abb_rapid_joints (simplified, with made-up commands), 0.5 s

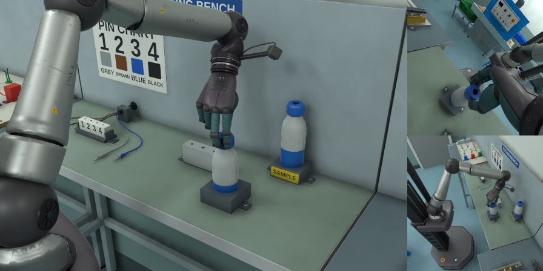R joints -35 41 -36 73 2 103 143, 502 48 162, 0 0 -100, -80 -60 0, 36, tips 10 18 124, 26 67 126, 6 69 125, -10 43 56, -22 42 51. Torso joints 590. Base. Camera -33 -617 604, 52 72 -45, 80 -60 -3
MoveAbsJ [-35.3,40.9,-36.2,73.3,1.5,103.1,143.4], v10, fine, tool0;
g_MoveTo 35.5;
Set_thumb [9.6,17.8,124.1];
Set_index [25.6,67.4,125.8];
Set_middle [6.0,69.3,125.0];
Set_ring [-10.2,42.9,56.1];
Set_little [-22.0,42.1,50.7];
Set_torso [590.2];
Set_base [0.0,0.0,0.0];

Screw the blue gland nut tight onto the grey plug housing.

MoveAbsJ [-39.0,32.6,-38.1,74.4,-2.4,104.6,143.2], v150, fine, tool0;
g_MoveTo 76.8;
Set_thumb [14.2,0.9,124.0];
Set_index [23.5,93.0,125.1];
Set_middle [6.1,91.9,125.0];
Set_ring [-10.1,39.2,62.0];
Set_little [-22.0,39.7,55.0];
Set_base [0.0,0.1,0.0];
